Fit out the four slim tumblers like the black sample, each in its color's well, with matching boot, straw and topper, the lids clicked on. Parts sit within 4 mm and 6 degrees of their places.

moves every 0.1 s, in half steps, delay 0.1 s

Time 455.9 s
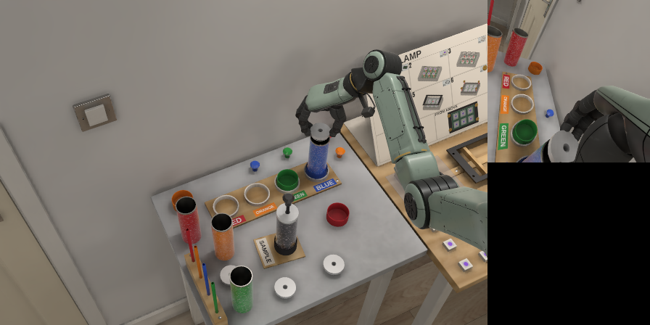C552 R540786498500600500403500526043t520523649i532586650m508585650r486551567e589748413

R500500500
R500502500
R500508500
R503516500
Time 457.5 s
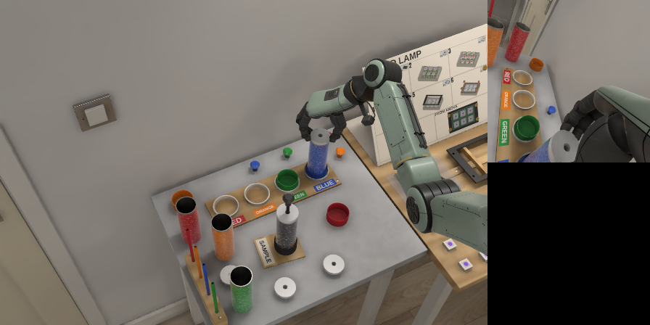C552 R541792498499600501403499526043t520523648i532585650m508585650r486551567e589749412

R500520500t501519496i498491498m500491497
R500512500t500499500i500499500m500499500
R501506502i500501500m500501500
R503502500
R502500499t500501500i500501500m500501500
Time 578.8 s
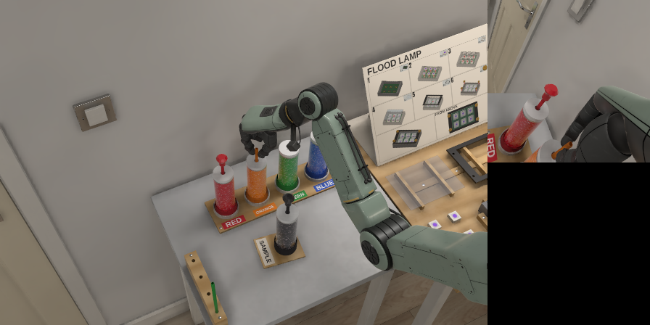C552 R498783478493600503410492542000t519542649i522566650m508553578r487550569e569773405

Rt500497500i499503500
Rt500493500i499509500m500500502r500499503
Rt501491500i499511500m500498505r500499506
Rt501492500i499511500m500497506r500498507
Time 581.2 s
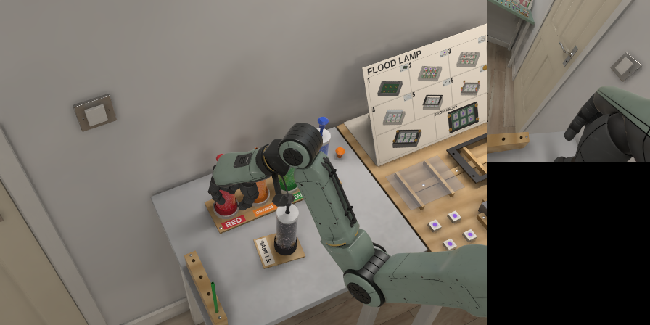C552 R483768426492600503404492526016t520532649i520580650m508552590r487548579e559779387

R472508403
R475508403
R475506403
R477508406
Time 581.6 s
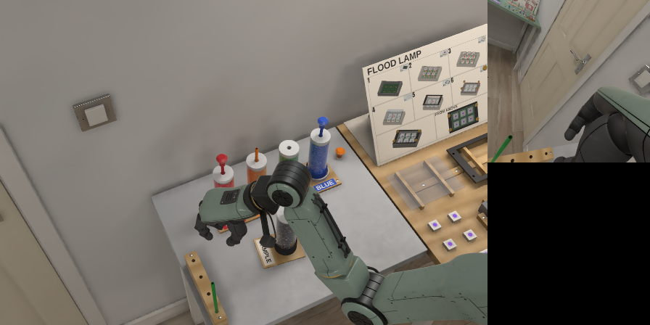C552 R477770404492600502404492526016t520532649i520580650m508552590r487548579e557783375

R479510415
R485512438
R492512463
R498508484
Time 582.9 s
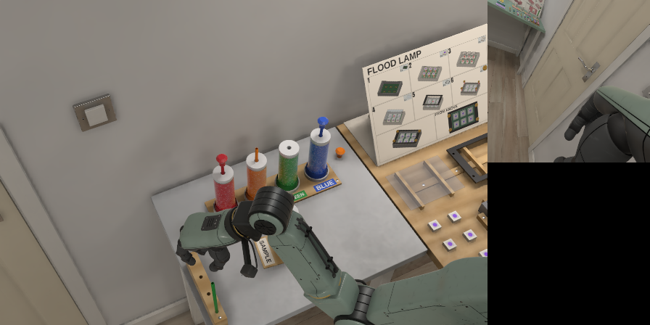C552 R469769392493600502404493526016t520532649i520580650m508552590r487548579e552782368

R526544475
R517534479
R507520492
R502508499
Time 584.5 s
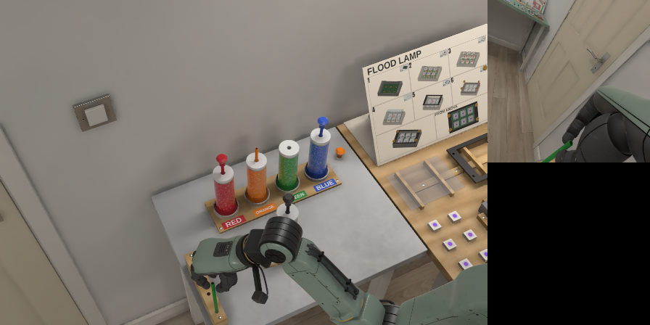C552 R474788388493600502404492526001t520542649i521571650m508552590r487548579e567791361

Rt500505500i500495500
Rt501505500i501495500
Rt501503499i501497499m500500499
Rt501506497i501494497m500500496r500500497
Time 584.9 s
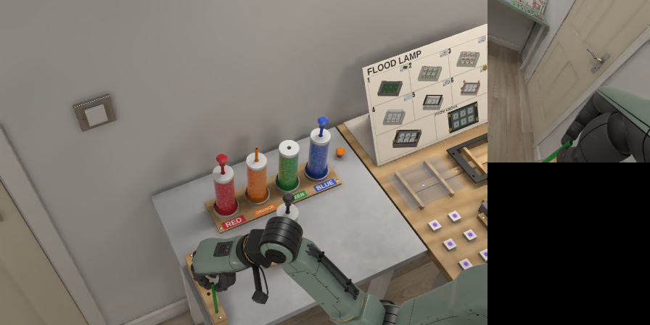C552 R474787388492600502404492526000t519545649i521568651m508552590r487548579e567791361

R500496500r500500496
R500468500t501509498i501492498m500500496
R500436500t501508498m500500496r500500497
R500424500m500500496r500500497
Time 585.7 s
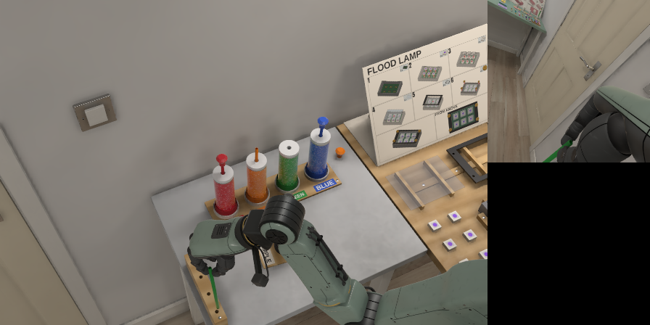C552 R473770390492600502404492526000t519545649i522567651m508553581r487549573e555785366

R486466590m500501498r500501498
R484466599
R484466599
R485464598501500502500
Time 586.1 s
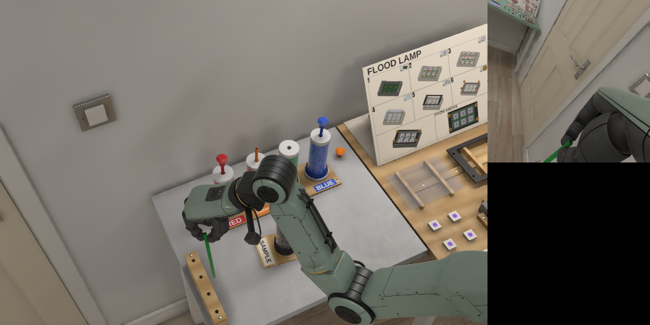C552 R470762407493600501404493526000t519545649i522567651m508554578r487550570e548777378

R485464598
R487466600
R487468600
R487466600
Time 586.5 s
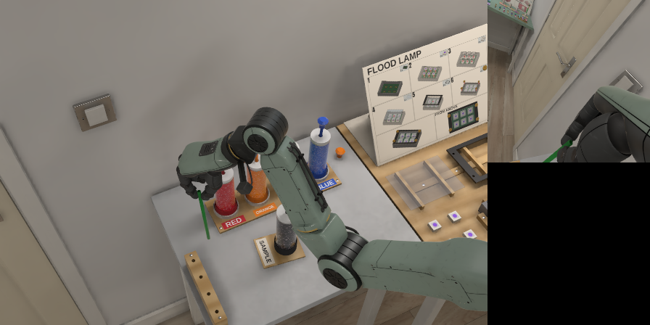C552 R467755429493600501404493526000t519545649i522567651m508554578r487550570e544767393

R490466597
R493464597
R497464599
R507464599
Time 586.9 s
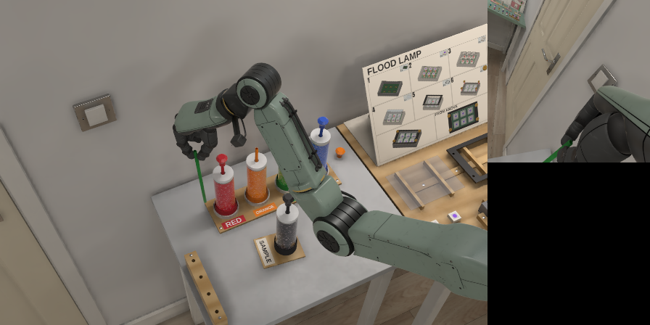C552 R464747451493600501404493526000t519545649i522567651m508554578r487550570e542754406

R518466598
R535470590
R556474581
R576482565
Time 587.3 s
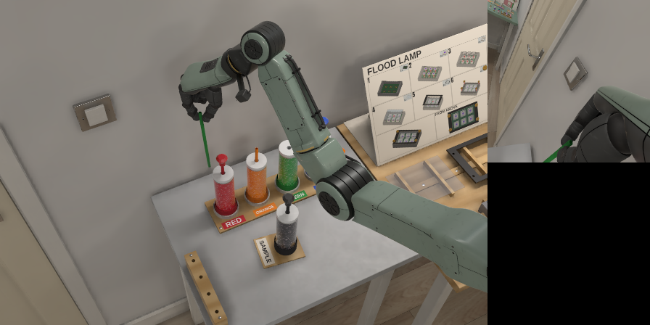C552 R468740473493600501404493526000t519545649i522567651m508554578r487550570e544741418

R591490548
R598498535
R601502525
R605508517
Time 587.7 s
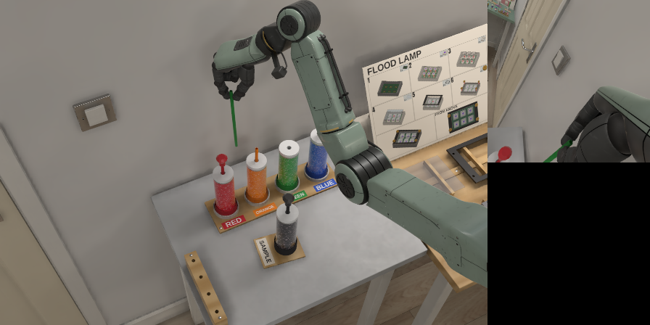C552 R487737484492600502404492526000t519545649i522567651m508554578r487550570e555741426

R604510512
R600512508
R593514505
R565518502
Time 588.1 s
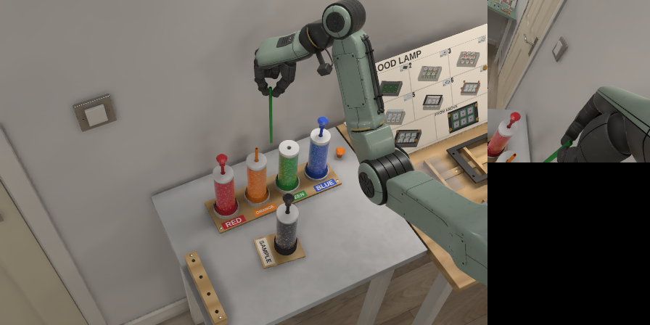C552 R510739488492600503404491526000t519545649i522567651m508554578r487550570e568747429

R537518499
R514512499
hold
hold
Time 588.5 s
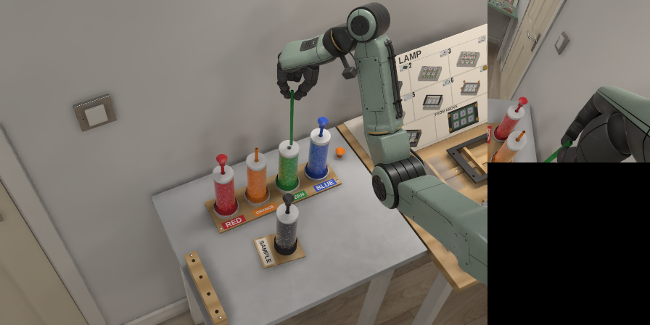C552 R520742488492600502404491526000t519545649i522567651m508554578r487550570e575751429

hold
R496502498
R490506497
R492508499
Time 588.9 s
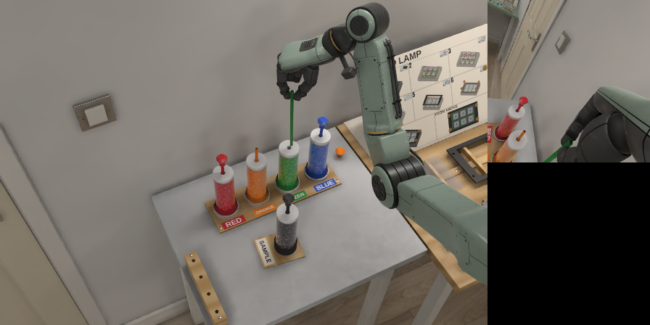C552 R520743488492600502404492526000t519545649i522567651m508554578r487550570e574751429

R497508500
R500510500
R503510500
R502506499
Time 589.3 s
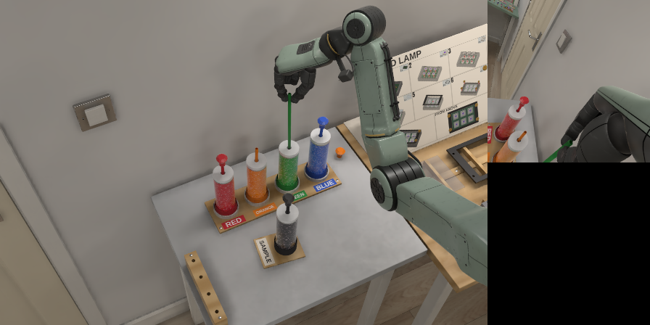C552 R519745488492600502404492526000t519545649i522567651m508554578r487550570e574752428

R500502500
hold
hold
R502514499
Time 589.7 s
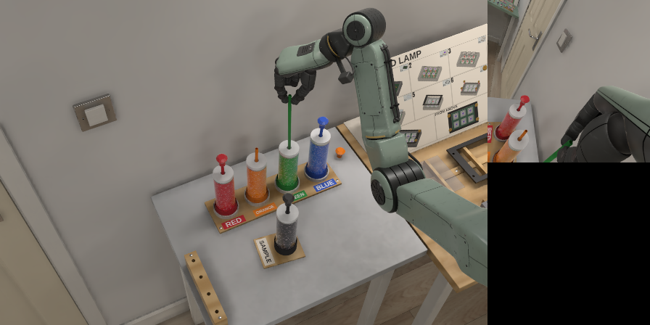C552 R519746488492600502404492526000t519545649i522567651m508554578r487550570e574752427

R503530500
R504548502500500503500
R506564501
R506576501500500503500t502507498r500501500
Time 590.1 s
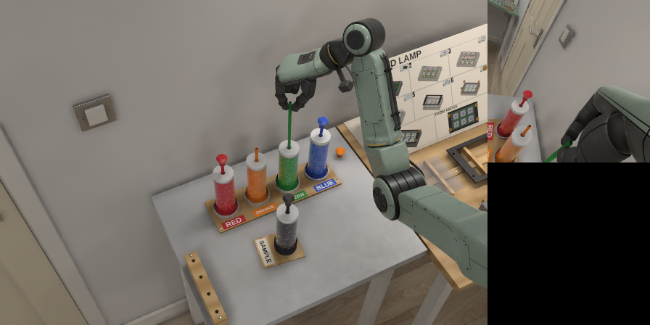C552 R519754488491600502404491526000t519545649i522567651m508554578r487550570e575756425

R504580499500500503500
R504580499500500503500
R503576500
R502564499501500502500
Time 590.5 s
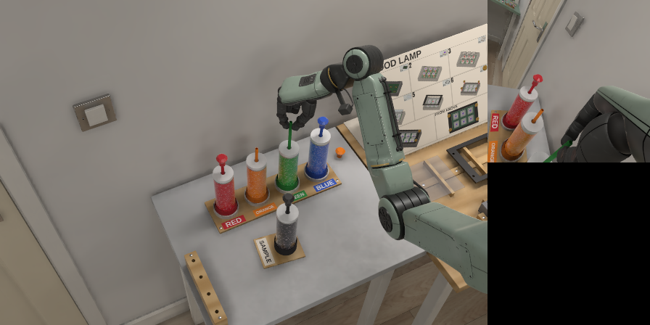C552 R520771488489599501404490526000t519545649i522567651m508554578r487551570e579766418

R500550500
R500536500
R500524500
R502512499
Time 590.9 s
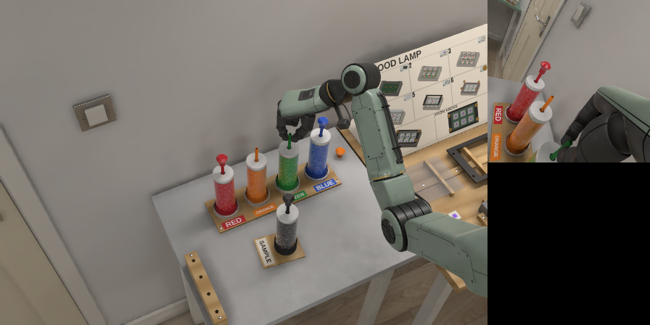C552 R520781488489599501404489526000t519545649i522567651m508554578r487551570e581770414

hold
R500500500
hold
Rt502505499i501494498
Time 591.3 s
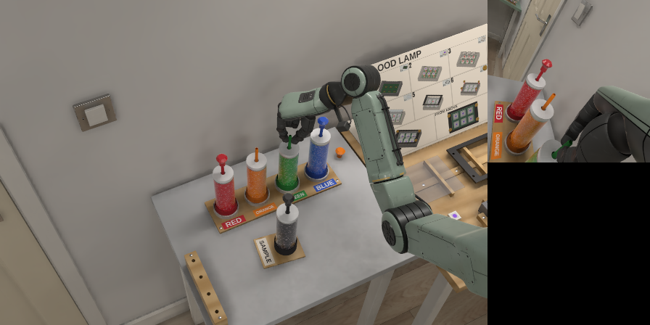C552 R520782488489599502404489526000t519545649i522567651m508554578r487551570e581771413

Rt500502500i500498500
Rt500499500i500501500
hold
Ri500501499
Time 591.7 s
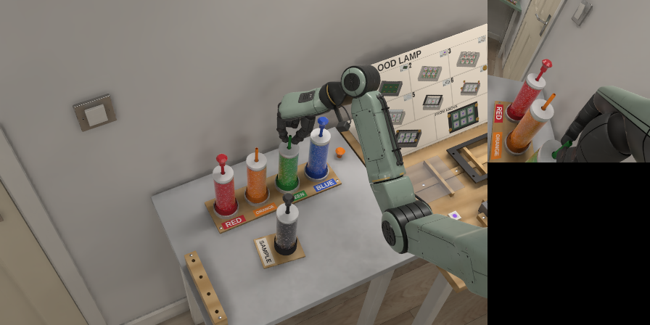C552 R520782488489599502404489526000t519544649i522568651m508554578r487551570e581771413

Rt500499500i500501500
Rt500497500i499503500
Rt500493500i499507500m500500502r500499503
Rt501491500i499509500r500498506
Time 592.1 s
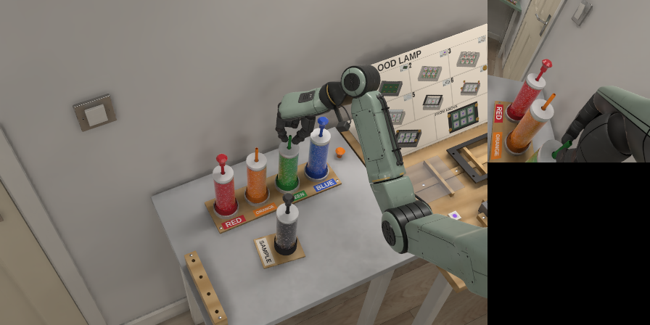C552 R520782488489599502404489526001t519542649i521570651m508554578r487551570e581771413

Rt501490500i499510500m500497506r500498507
Rt500489500i498510500m500499505r500499506
Rt500489500i499511500m500500503r500499504
Rt500491500i499509500m500500503
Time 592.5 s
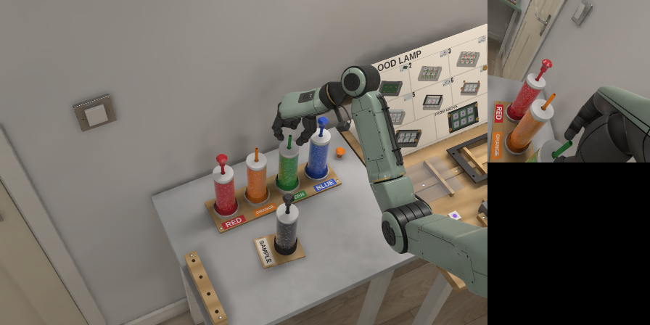C552 R520782488489599502404489526019t520530649i520583650m508552584r487549578e581771413

Rm500500503
Rr500500501
Rm499501504
hold
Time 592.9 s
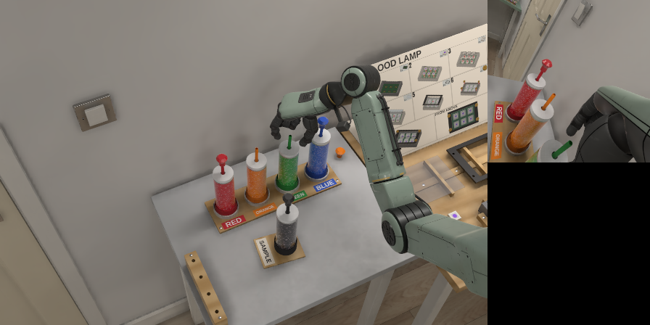C552 R520782488489599502404489526029t520523649i519590650m508552587r487548579e581771413

hold
Rm500500501
hold
R500496500
R500472500
R501448502500498500500
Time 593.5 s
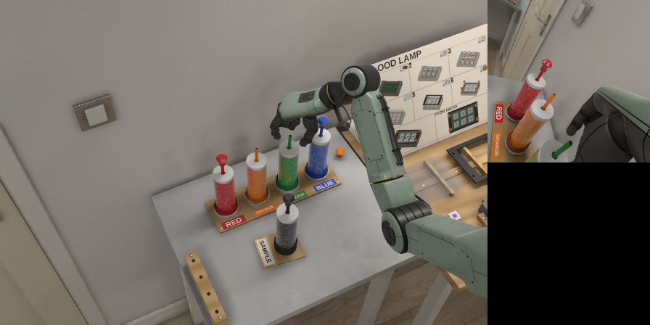C552 R520782488489599502404489526030t520522649i519591651m508552590r487548580e581771413

R509440508502492499500
R516442518506482498500
R524446534509474498500
R528454549509468498500
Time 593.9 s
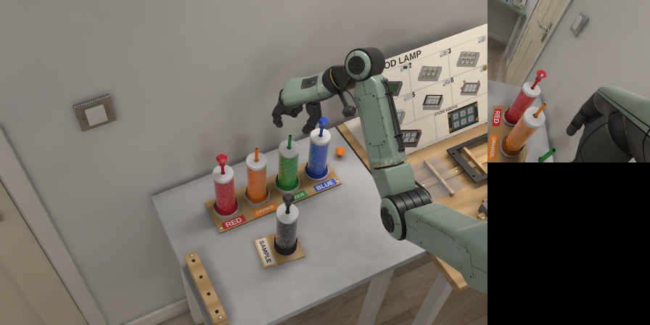C552 R522770490490599503402489519030t520522649i519591651m508552590r487548580e580765420

R527476560510464497500
R518502565510466497500
R506524556510468497500
R494536548512470499500
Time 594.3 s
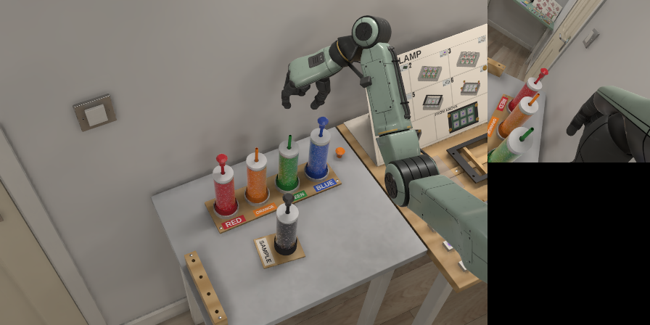C552 R527765502490599508401490492030t520522649i519591651m508552590r487548580e582750431

R486544537512472499500
R481546528510474497500
R479548522509476498500
R480548516509480498500
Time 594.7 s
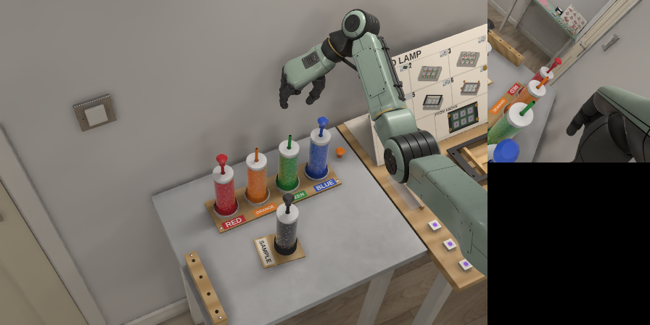C552 R525774511489599512405493470030t520522649i519591651m508552590r487548580e580738437

R483544511507484499500
R489526506504490499500
hold
hold
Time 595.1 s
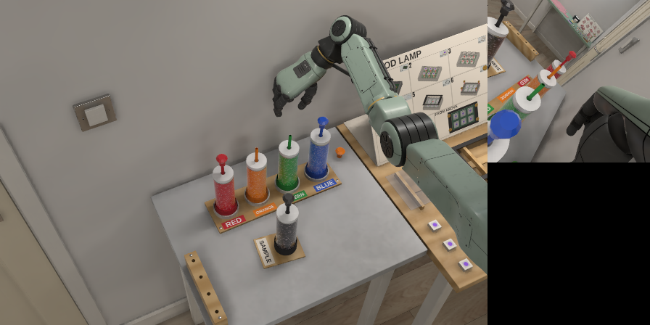C552 R521783514488598515410495457030t520522649i519591651m508552590r487548580e577729440

hold
R500502500
R500506500
R500516500e499520498
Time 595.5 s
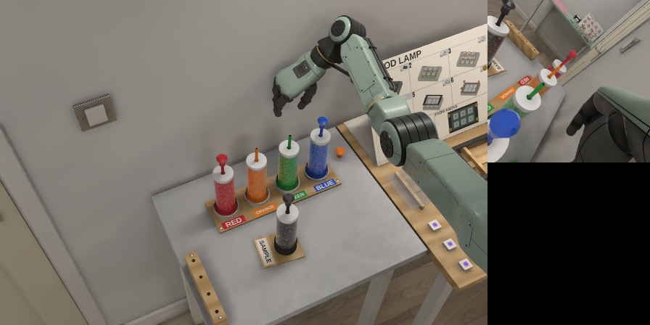C552 R521783514488598515410496457030t520522649i519591651m508552590r487548580e577729440

R500530500e499536498
R500542500e500544500
R498548501e500544500
R500558500e500546500
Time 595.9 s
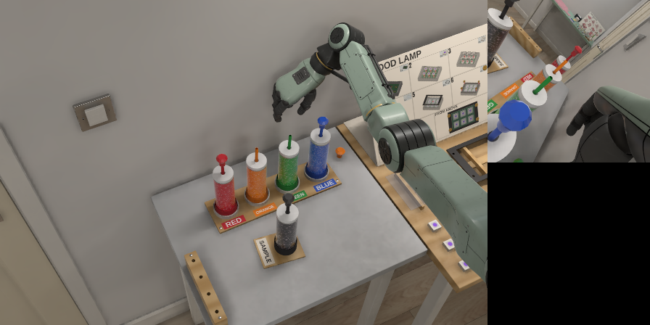C552 R521789514488598515410496458030t520522649i519591651m508552590r487548580e577736440

R500552500e500546500
R500544500e500546500
R500542500e500546500
R500544500e500546500
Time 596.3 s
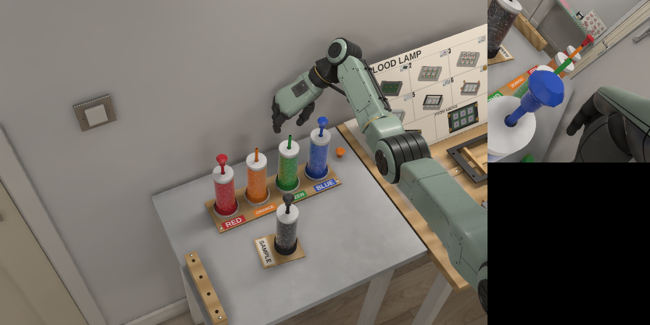C552 R521801514488598515410496458030t520522649i519591651m508552590r487548580e577746440

R500544500e500546500
R500544500e500544500
R500544500e500546500
R500542500e500546500
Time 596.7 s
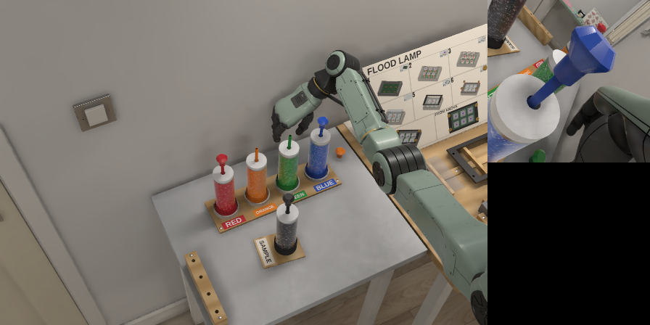C552 R521811514488598515410496458030t520522649i519591651m508552590r487548580e577756440

R500538500e500546500
R500530500e500544500
R500520500e499526498
hold
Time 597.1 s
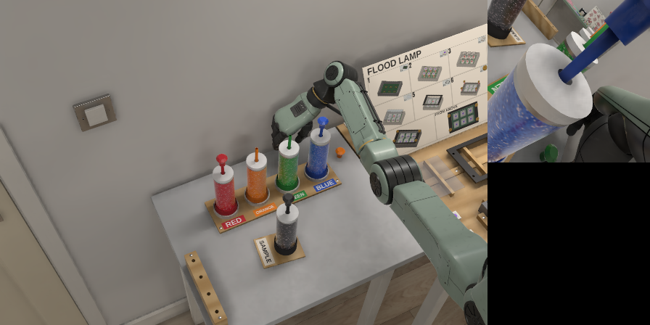C552 R521819514488598515410496458030t520522649i519591651m508552590r487548580e577766440

hold
hold
hold
R500510500t500502500i500497500
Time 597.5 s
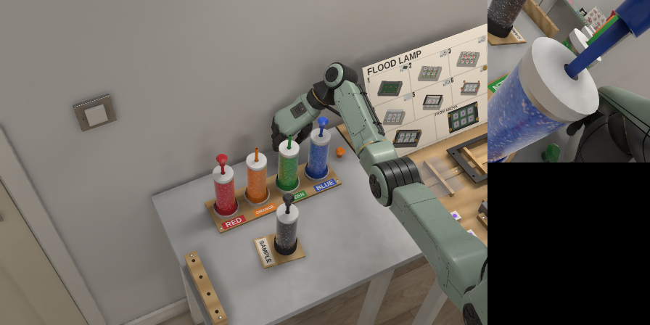C552 R521820514488598515410496458030t520522649i519591651m508552590r487548580e577766440

R500518500t500505500i500494500
R502526499t500506500i501493500
R500528500t500506500i501493500
R500524500t500505500i501492500
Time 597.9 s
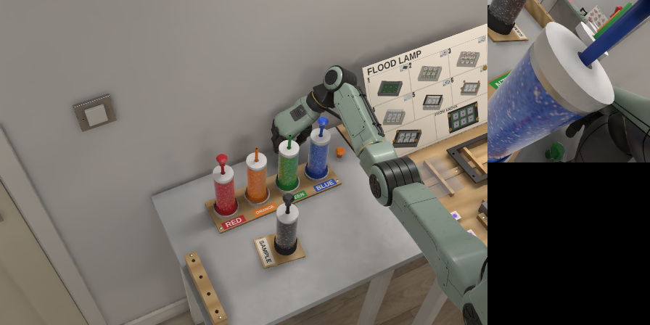C552 R521823514488598515410496457024t520526649i520586651m508552590r487548580e577766440

R500516500t499505500i500493500
Rt499505500i500493500
R500502500t500505500i501493500
Rt500501499i500497499
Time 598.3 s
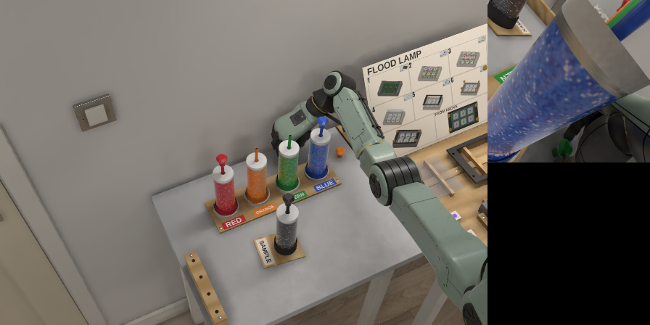C552 R521827514488598515410496458014t519532649i521578651m508552590r487548580e577766440

Rt501505498i501494498m500500499r500500499
Rt501509497i501491497m500499496r500500496
Ri501492498
Rm500500496r500500496
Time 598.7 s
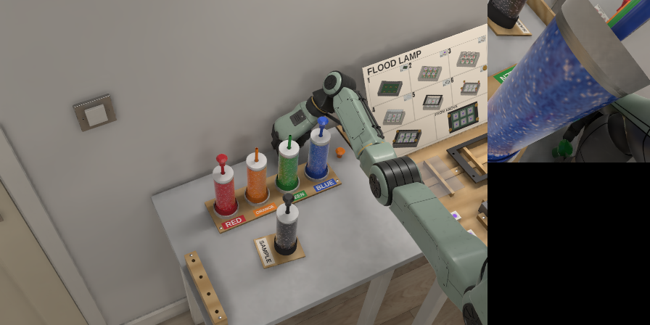C552 R521827514488598515410496458012t519533648i521575650m508552589r487548578e577766440

R500492500t501508499m500500496r500500497e502496499
R500478500m500500496r500500497e502480499
R500462500m500500496r500501497e502468499
R500450500m500500496r500501497e502466499
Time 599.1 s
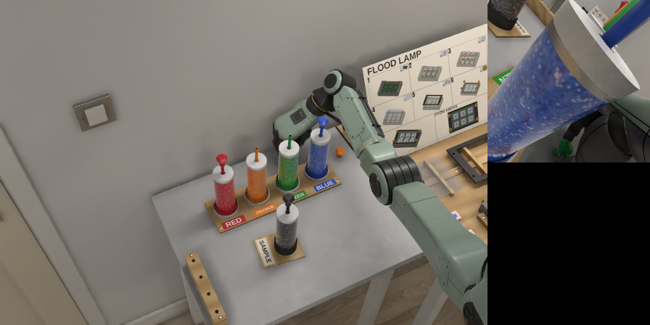C552 R521825514488598515410496458012t519533649i521575650m508552583r487548574e577764440

R502458499e502468499
R500464500m500500496r500501497e500464500
R500468500e500466500
R500466500e500468500
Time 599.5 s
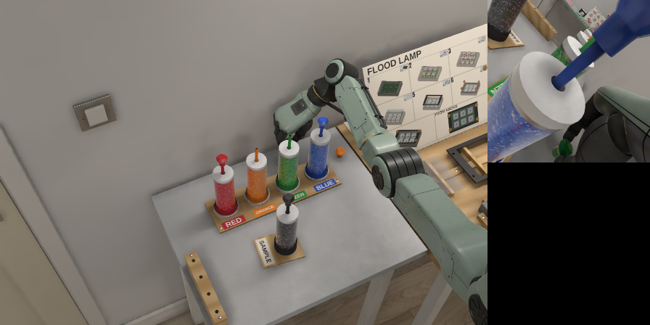C552 R521816514488598515410496458012t519533649i521575650m508552579r487550570e577757440

R500468500m500502498r500501498e500468500
R500470500e500468500
R500470500e500468497
R500470500e500468497
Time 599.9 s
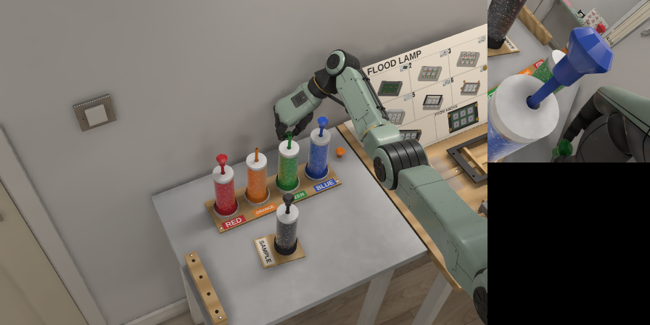C552 R521808514488598515410496458013t519533649i521575650m508554576r487551568e577750440

R500470500e500468500
R500480500e500468500
Re502478499
hold
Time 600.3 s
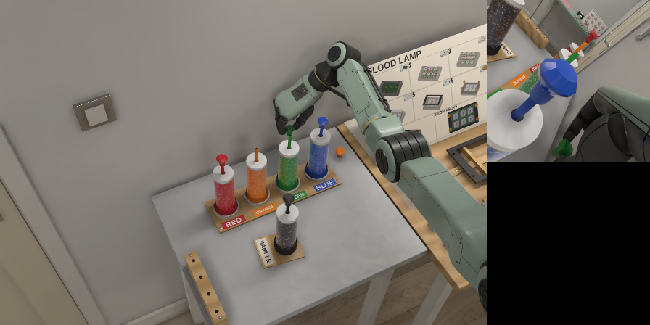C552 R521803514488598515410496458013t519533649i521575650m508554576r487551567e577743440

hold
hold
hold
R501484494500504500500
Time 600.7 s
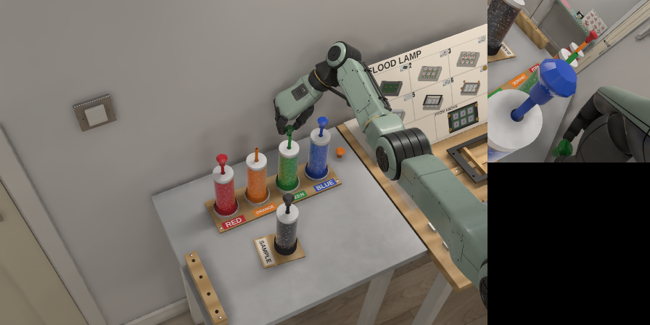C552 R521803514488598515410496458013t519533649i521575650m508554576r487551567e577742440

R501468492500510500500
R503464490500512500500
R504462489500512500500
R503456485500516500500
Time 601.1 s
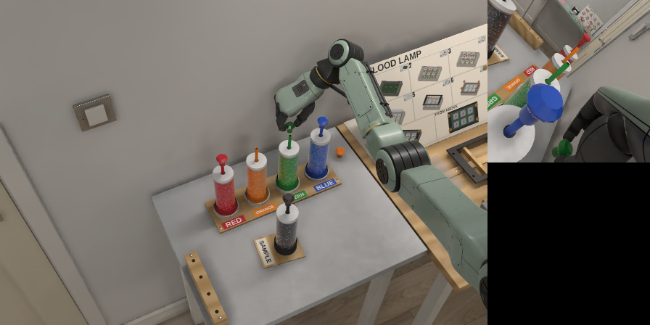C552 R522797513489598516407496463013t519533649i521575650m508554576r487551567e578750437

R504448482500520500500
R504444479500522500500
R504436476497526500500
R503430472497530500500
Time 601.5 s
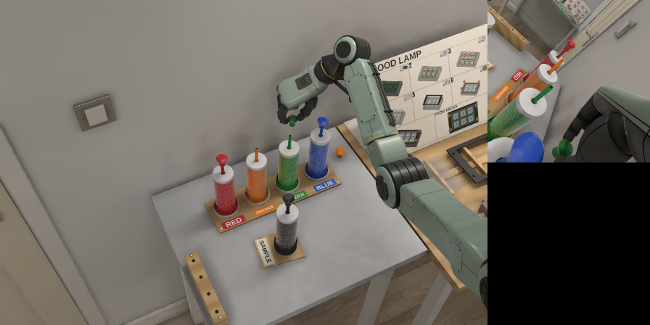C552 R523786509492598519403496477013t519533649i521575650m508554576r487551567e578759433

R501426469500532500500
R499428463500532500500
R497436457499530498500
R492448448497530500500
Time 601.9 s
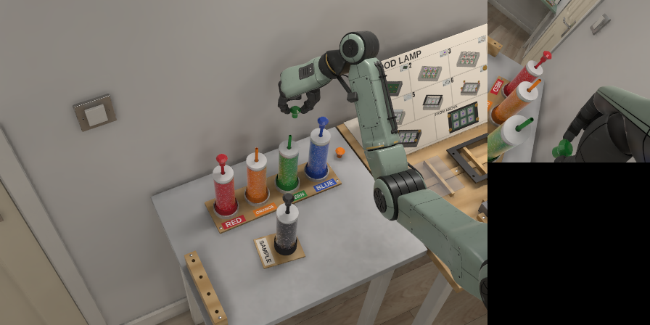C552 R523770502496598520400496501013t519533649i521575650m508554576r487551567e577764429

R485476443498526501500
R481506444499522498500
R483524460499516498500
R489528476499510498500t502509498r500501500
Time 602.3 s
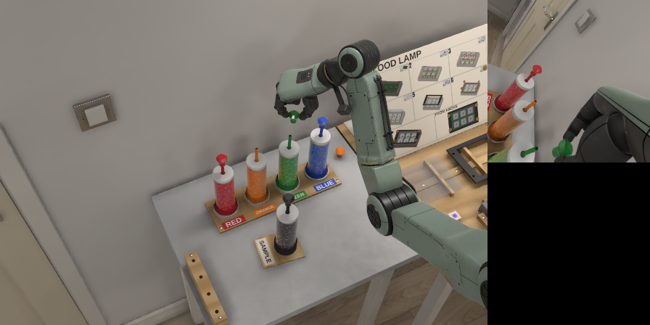C552 R521764490500598520402496521013t519533649i521575650m508554576r487551567e573771423

R495520491
hold
hold
hold
